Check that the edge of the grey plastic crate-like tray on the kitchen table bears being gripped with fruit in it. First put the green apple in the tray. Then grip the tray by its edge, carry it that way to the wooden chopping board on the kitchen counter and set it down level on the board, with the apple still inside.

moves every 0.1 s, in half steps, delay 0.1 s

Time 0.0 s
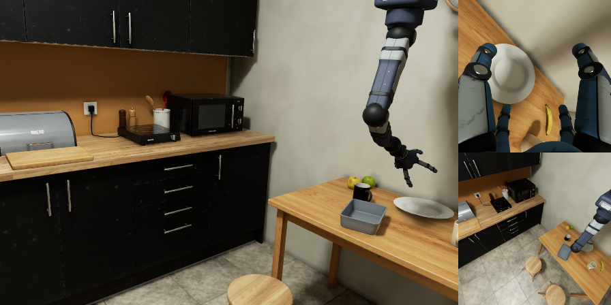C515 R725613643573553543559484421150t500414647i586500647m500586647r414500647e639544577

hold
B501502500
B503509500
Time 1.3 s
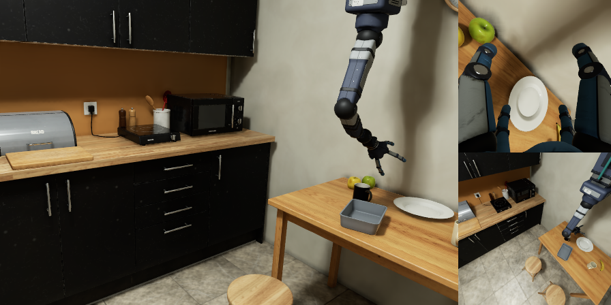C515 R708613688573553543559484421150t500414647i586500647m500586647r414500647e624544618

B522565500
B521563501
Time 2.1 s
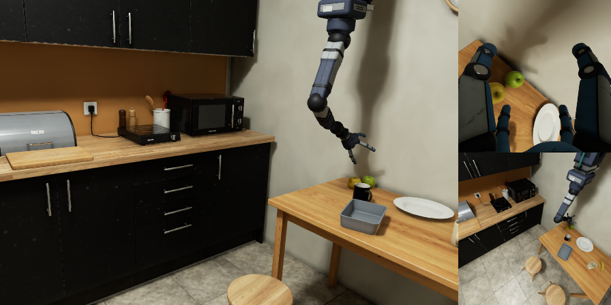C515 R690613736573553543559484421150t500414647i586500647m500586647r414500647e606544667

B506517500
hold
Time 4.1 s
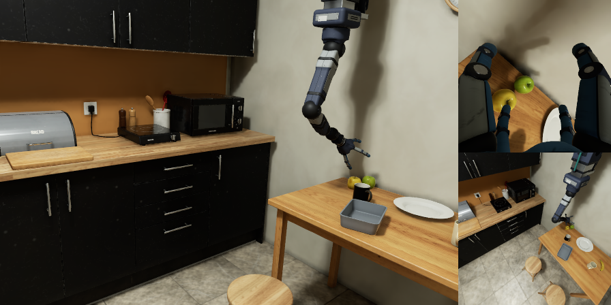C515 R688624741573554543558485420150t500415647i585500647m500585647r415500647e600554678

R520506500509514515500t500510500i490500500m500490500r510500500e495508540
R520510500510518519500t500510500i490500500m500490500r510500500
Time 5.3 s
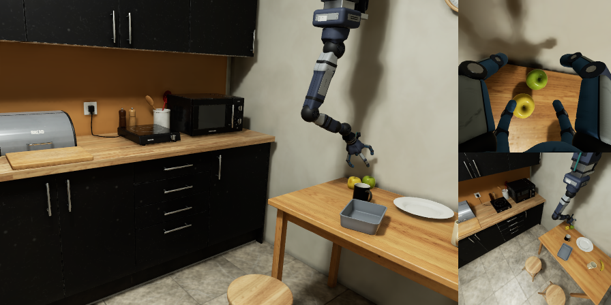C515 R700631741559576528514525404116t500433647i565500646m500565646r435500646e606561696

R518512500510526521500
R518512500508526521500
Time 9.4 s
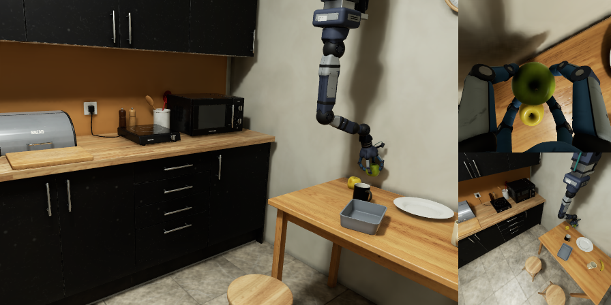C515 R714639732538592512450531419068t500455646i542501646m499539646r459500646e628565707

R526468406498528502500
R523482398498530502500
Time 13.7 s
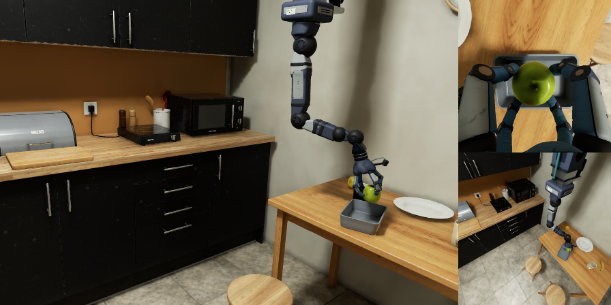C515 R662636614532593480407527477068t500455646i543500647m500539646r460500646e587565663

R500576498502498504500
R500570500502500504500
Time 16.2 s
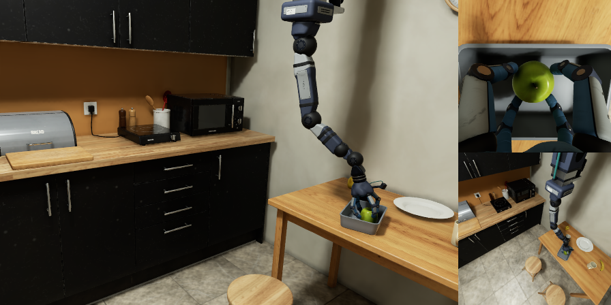C515 R662659614529594482406524476074t500452647i545500647m500541646r456500647e598563656

R487454507m500506500
R483454513498500498500t500501500r498500500
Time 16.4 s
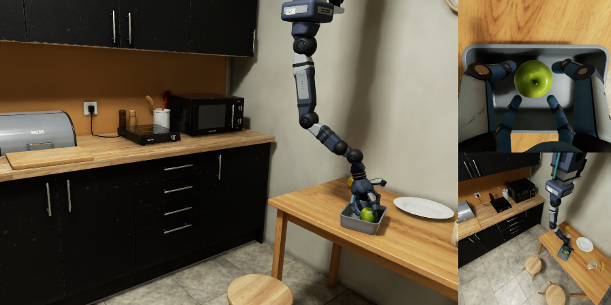C515 R662655614530594481406525476082t500449647i549500647m500547646r452500647e594564658

R483458513498500498500
R483468513
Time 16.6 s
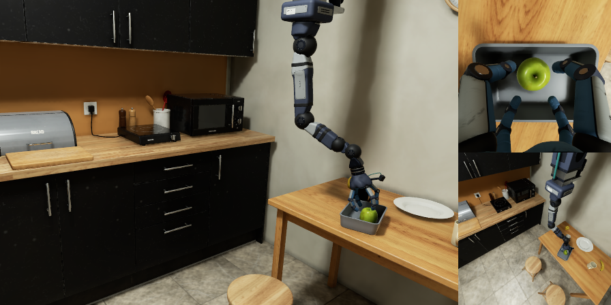C515 R660650615530593481406525476085t500449647i549500647m500549646r451500647e590565661

R487478507t500501500
R494490503
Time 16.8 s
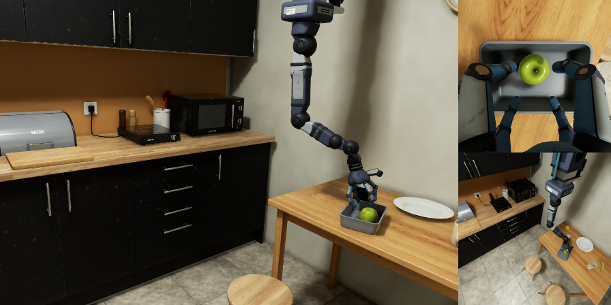C515 R658646617531593480407526475084t500449647i549500647m500550646r450500647e586565664

hold
hold
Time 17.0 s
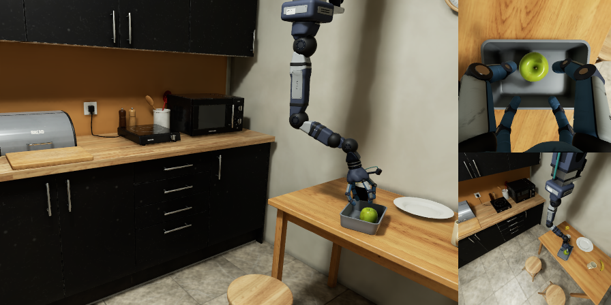C515 R657645617531593480407526475084t500450647i549500647m500550646r450500647e585565665

hold
R487502507t500502500i498500500m500498500r502500500
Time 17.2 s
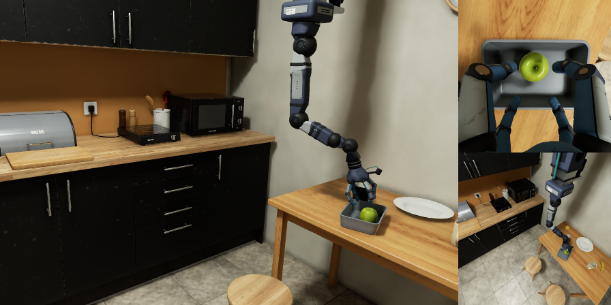C515 R657645617531593480407526475084t500450647i549500647m500550646r450500647e585565665

R473504516498500498500t500505500i495500500m500495500r505500500
R456508526t500505500
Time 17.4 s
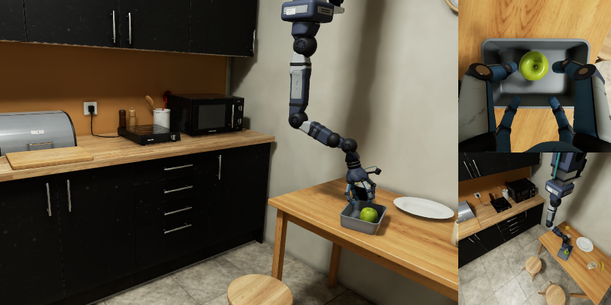C515 R656645618531593480407526475082t500451647i549500647m500549646r451500647e584565665

R447512530498500496500t500505500i495500500m500495500r505500500
R447530530498500496500t500505500i495500500m500495500r505500500
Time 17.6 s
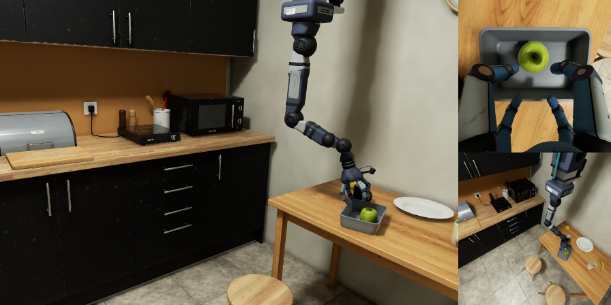C515 R651646621532593479407527475075t500454647i545500647m500546646r454500647e580565668

R454548526498500496500t500505500i495500500m500495500r505500500
R475554514t500505500i495500500m500495500r505500500
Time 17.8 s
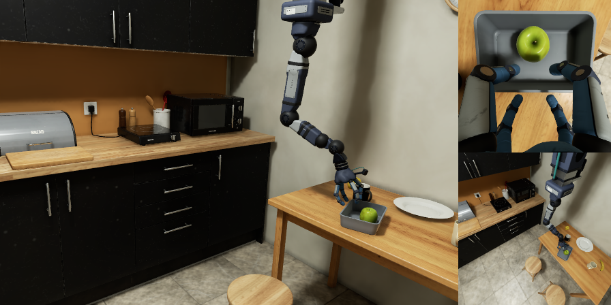C515 R645650624533592479407528475070t500457647i543500647m500543646r457500647e575564672

R490550505t500505500i495500500m500495500r505500500
R500538500t500505500i495500500m500495500r505500500
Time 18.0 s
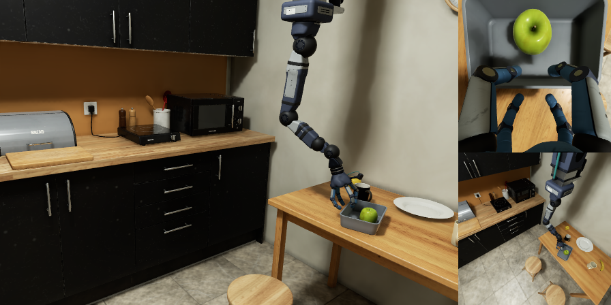C515 R643656625534592479407529475064t500460647i540500647m500540646r460500647e574564672

R500526500t500505500i495500500m500495500r505500500
R500520502t500505500i495500500m500495500r505500500
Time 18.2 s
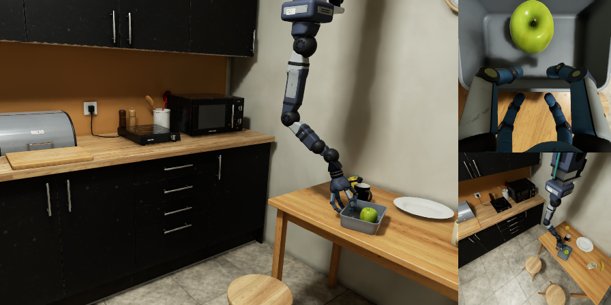C515 R643660625534592479407529475058t500464647i537500647m500537646r463500647e576564671

R500518500t500505500i495500500m500495500r505500500
R500518500t500505500i495500500m500495500r505500500
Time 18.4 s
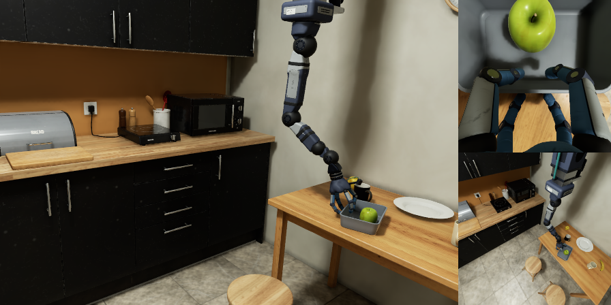C515 R643662625534592479408529475052t500467647i534500647m500534646r465500647e577564670

R500516500t500505500i495500500m500495500r505500500
R500510500t500505500i495500500m500495500r505500500
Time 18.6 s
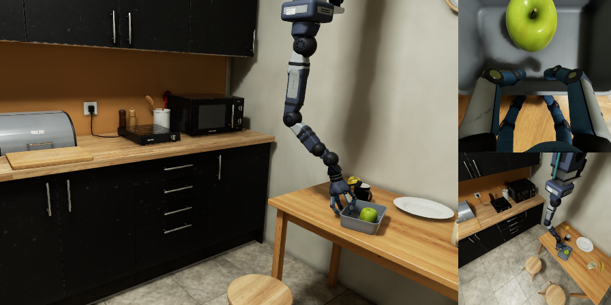C515 R643664625534592479408529475046t500470647i531500647m500532646r468500647e578565669

Rt500505500i495500500m500495500r505500500
Rt500505500i494500500m500495500r505500500
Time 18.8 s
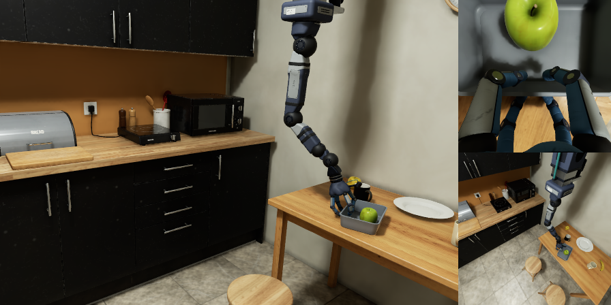C515 R643664625534592479407529475040t500473647i528500647m500529646r471500647e579565669

Rt500505500i494500500m500495500r505500500
Rt500505500i494500500m500495500r506500500
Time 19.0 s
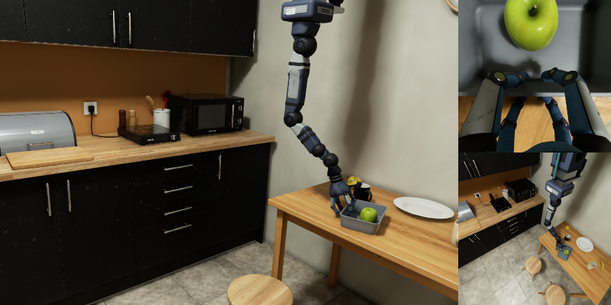C515 R643664625534592479407529475034t500476647i525500647m500526646r474500647e579565669

Rt500505500i494500500m500495500r506500500
Rt500505500i494500500m500495500r506500500
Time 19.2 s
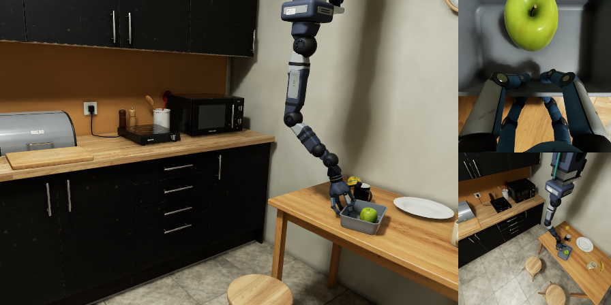C515 R643664625534592479407529475028t500479647i522500647m500523647r477500647e579565669

Rt500505500i494500500m500495500r506500500
Rt500505500i494500500m500495500r506500500
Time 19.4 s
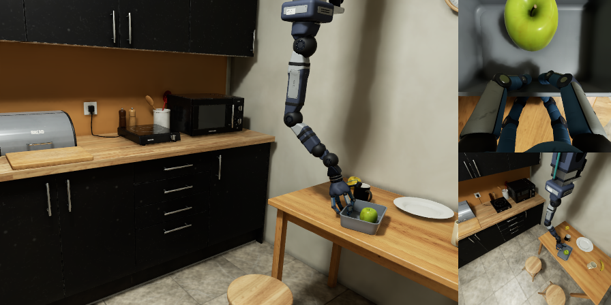C515 R643664625534592479407529475022t500482647i519500647m500520647r480500647e579565669

Rt500505500i494500500m500495500r506500500
Rt500505500i494500500m500495500r506500500
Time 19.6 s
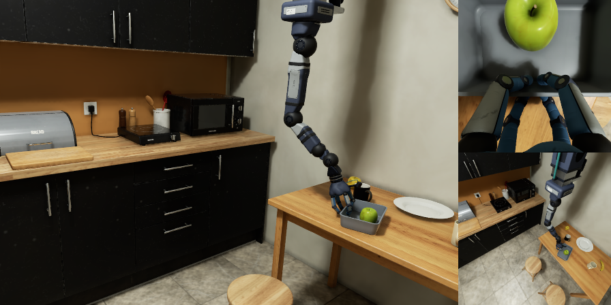C515 R643664625534592479407529475016t500485647i515500647m500518647r484500647e579565669

Rt500505500i493500499m500495500r506500499
Rt500500499i493500499m500495500r507500499
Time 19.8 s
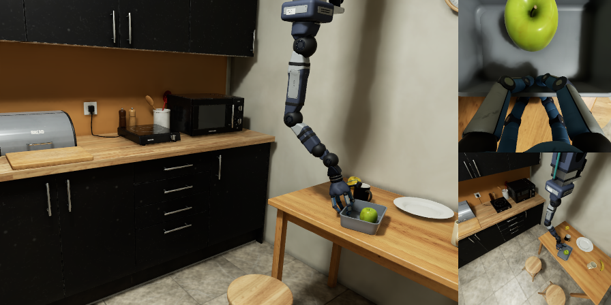C515 R643664625534592479408529475011t500488647i513500648m500515647r487500647e579565669

Rt500499499i499500499m500494500r501500499
Rt500504498i494500497m500496498r505500497
Rt500511496i487501493m500490494r512500493
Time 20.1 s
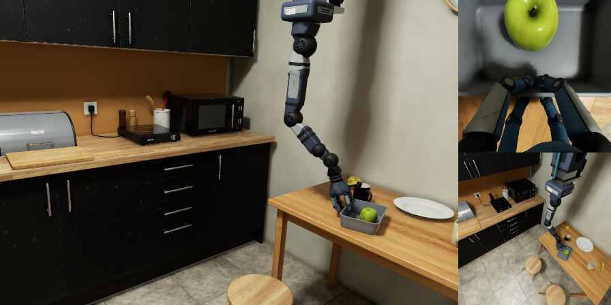C515 R643664625534592479407529475009t500487647i511499648m500512648r488500647e579565669

Rt500516492i480501488m501484489r518499489
Rt500516491i478501486m501481488r520498488
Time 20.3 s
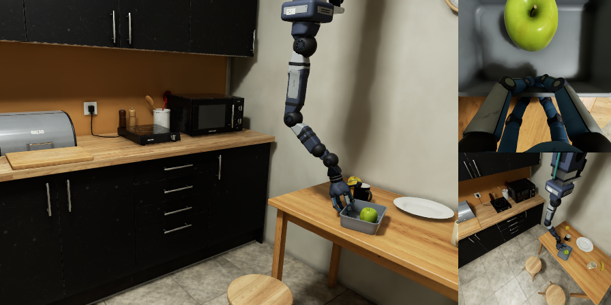C515 R643664625534592479407529475006t500489647i510499647m499511646r489501646e579565669

R500498500m502482489r520497488
R500488500t500514492i479501487m503482489
R500474500r520496488
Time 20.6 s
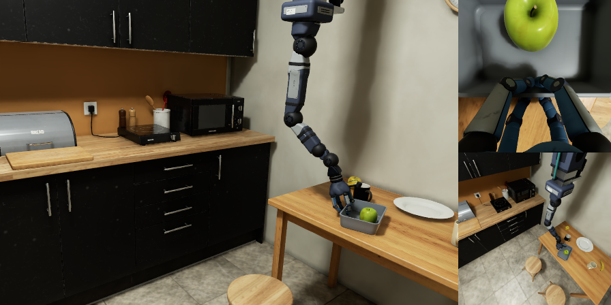C515 R643664625534592479407528475004t500490646i509499647m498511646r489502646e579565669

R502458500m504482489
R502446500
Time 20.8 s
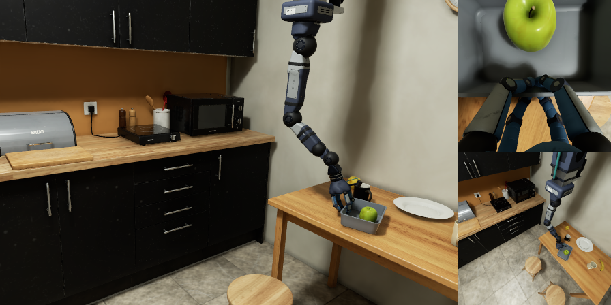C515 R643662625533592479407528475004t500490646i509499647m498511646r489502646e578565670

R500428500i479502487r520494488
R500414500498502498500
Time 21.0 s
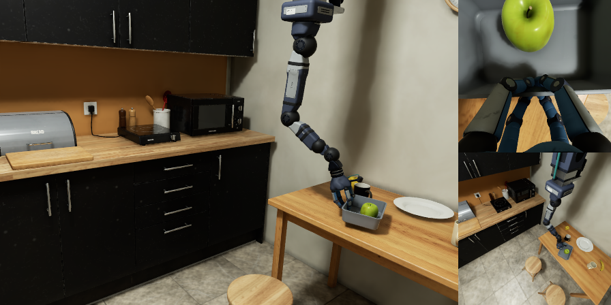C515 R643656626533592479407528475004t500490646i510499647m499511646r489502646e575564672

R506402501
R514396503498498500500i479503486r520493488
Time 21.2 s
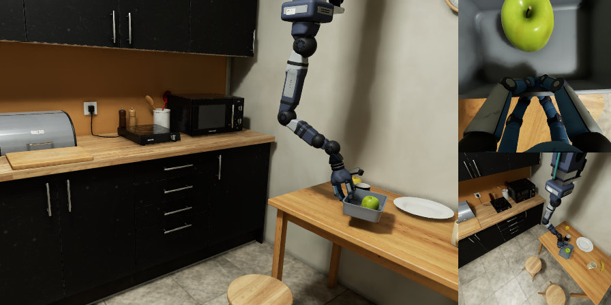C515 R642647626533592479407528476004t500490646i510499647m499510646r489502646e571563674

R524394506498494500500
R531400511498492498500
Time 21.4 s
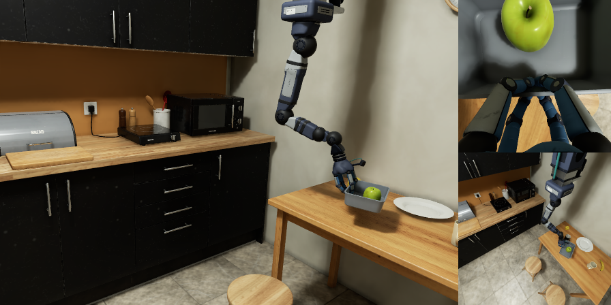C515 R644636626533592479407527475004t500490646i510499647m499510646r489502646e569563675

R539410515498490498500m505483489r520492488
R541422518500488498500
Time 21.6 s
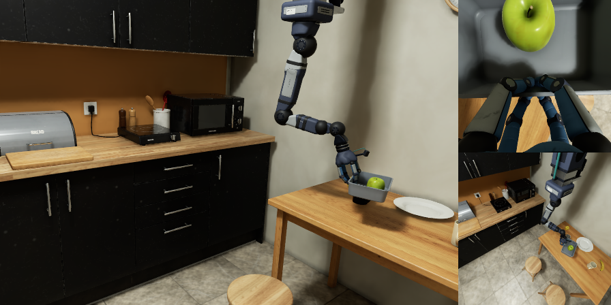C515 R647625627534592479408527472004t500490646i509499647m499510646r489502646e568563675

R539436517500488498500
R531450515500490498500i479504487r520491489
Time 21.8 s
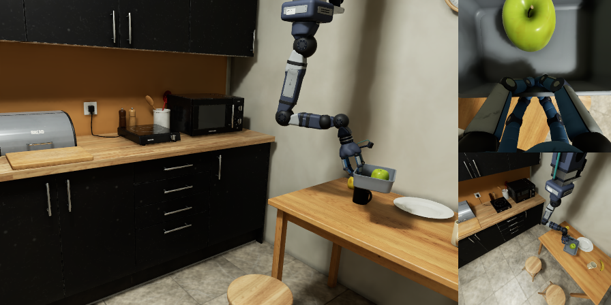C515 R651617629535592481409528468004t500490646i509499647m499510646r490502646e570563672

R523464514500492498500
R517474510r519490488
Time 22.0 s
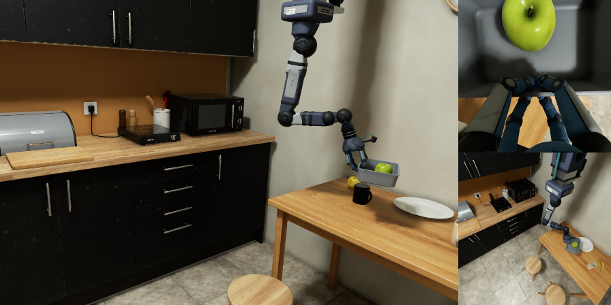C515 R654611631535592483411528465004t500490646i509499647m499510646r490502646e572564671

R511484507498498498500
hold
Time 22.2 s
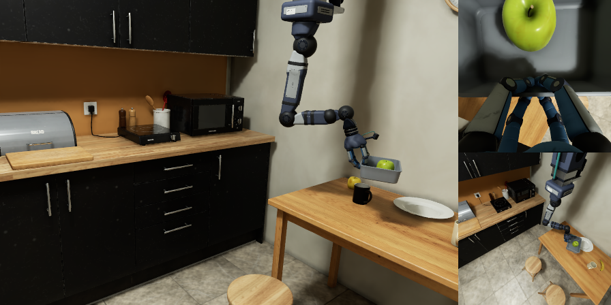C515 R656609632536592483411528464004t500490647i510499647m499510646r490502647e574564670

hold
Ri478505486m506484490r519489488
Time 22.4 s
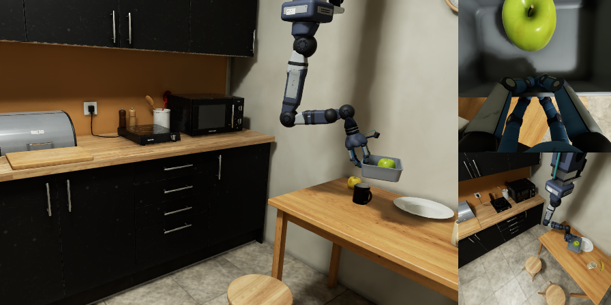C515 R656608632536592483411528463004t500490647i510499647m499510645r490502646e574564670

hold
hold
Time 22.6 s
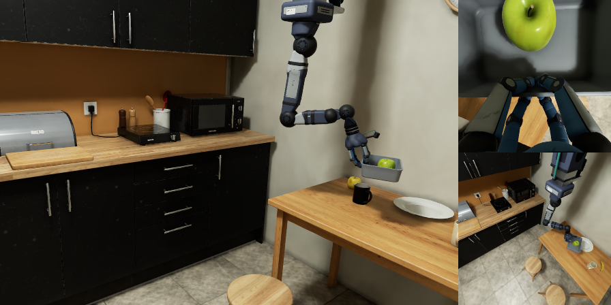C515 R656608632536592483411528463004t500490647i509499647m499510645r490502646e574564670

B499501502
R500498500498500498500 B492505510
B480511522
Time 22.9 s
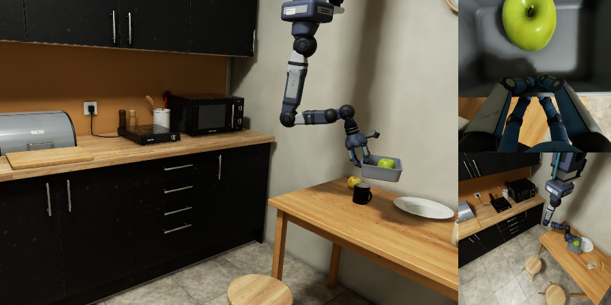C515 R656608632536592483412528463004t500490647i509499647m499510645r490502646e574564670

R496500500 B468517535
B457521546
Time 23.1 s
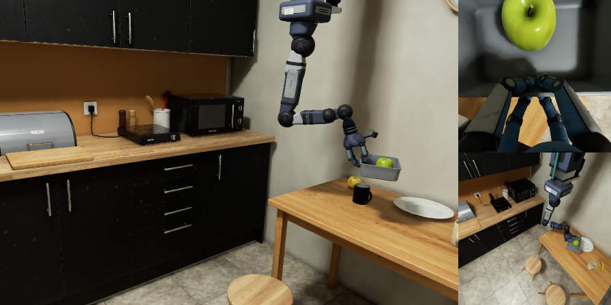C515 R654608634537592484413528460004t500490647i509499647m499510645r490502646e570564669

Ri478506486m507484491r519488488 B450525555
B445527560
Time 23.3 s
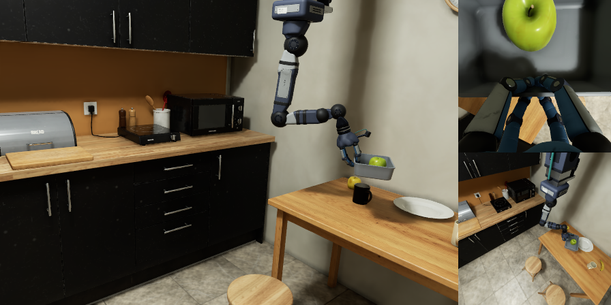C515 R646608636538592487415528454004t500490647i510499647m499510645r490502646e560564666

B443528562
B444527561
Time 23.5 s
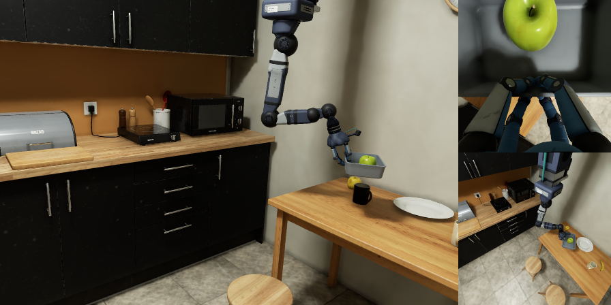C515 R635608639539592490420528447004t500490647i509499647m499510646r490502646e547564661

B448525557
Rm508484490 B455522550
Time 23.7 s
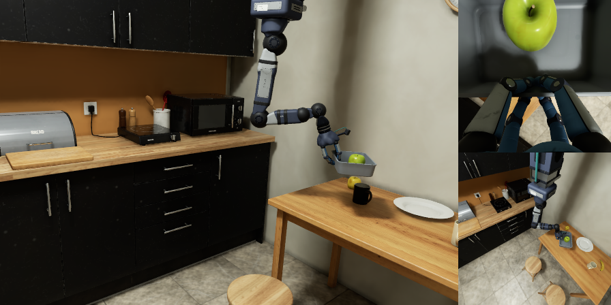C515 R624608640539592494425528440004t500490647i509499647m499510646r490501646e535564655

B464518540
B475513528
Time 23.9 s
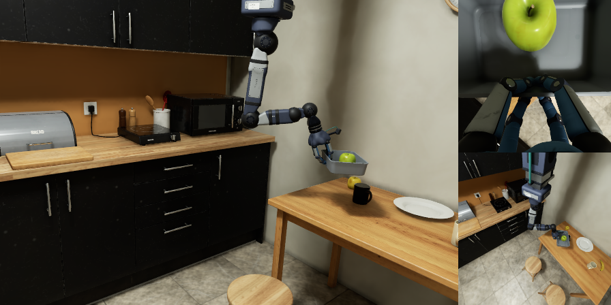C515 R615608641540592497430528434004t500490647i510499647m499510646r490502646e524564648

B487507515
B494505508
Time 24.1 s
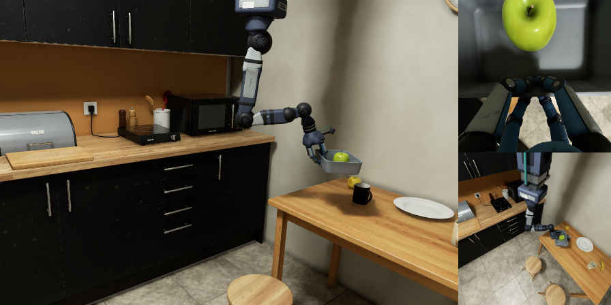C515 R609608641540592499433528431004t500490647i510499647m499510646r490502646e519564644

Rt499515491m509485490 B493509512
B485519524
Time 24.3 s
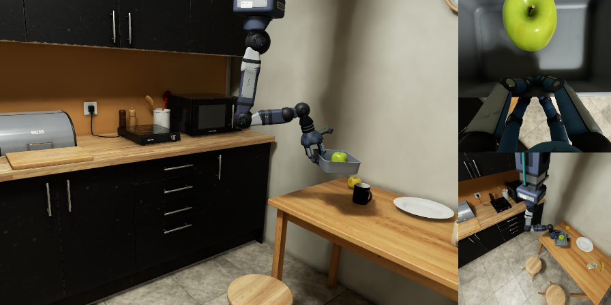C515 R608608642540592499434528430004t500490647i510499647m499510646r490502646e517564643

B476530538
B468539549
